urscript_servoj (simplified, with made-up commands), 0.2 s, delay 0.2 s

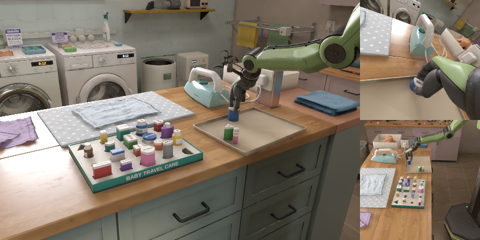R joints 27 19 49 -51 47, 588 -391 53, 1 15 -99, 65 -75 -11, 17, tips 15 30 124, 24 63 125, 7 63 125, -10 40 64. Torso joints 928. Base. Camera 66 598 467, 57 -72 -39, -78 -63 2
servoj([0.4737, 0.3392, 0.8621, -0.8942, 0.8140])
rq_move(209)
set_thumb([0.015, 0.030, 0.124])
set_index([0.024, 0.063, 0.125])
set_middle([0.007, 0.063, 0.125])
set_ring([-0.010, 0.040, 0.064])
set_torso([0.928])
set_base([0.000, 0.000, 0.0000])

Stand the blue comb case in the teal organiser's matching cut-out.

servoj([0.4443, 0.3508, 0.9849, -0.9892, 0.8179])
rq_move(249)
set_thumb([0.016, 0.042, 0.121])
set_index([0.023, 0.058, 0.123])
set_middle([0.006, 0.057, 0.123])
set_ring([-0.010, 0.040, 0.060])
set_base([0.000, 0.000, -0.0002])
